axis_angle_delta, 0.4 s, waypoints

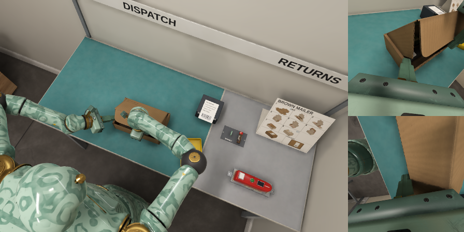R 441 -35 109, -1 1 -100, 100 7 -1, 0. L 460 136 94, 64 -52 -56, -64 -77 -1, 0. Base. Camera 157 -275 1235, 36 11 -93, 41 -91 5

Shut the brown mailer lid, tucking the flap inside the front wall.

right position: 1.2 0.0 -2.3; rotation: 0.08 -1.00 0.01 9.9
left position: 0.0 0.1 -0.5; rotation: 0.54 0.83 0.10 0.9
base: 0.0 0.0 0.0
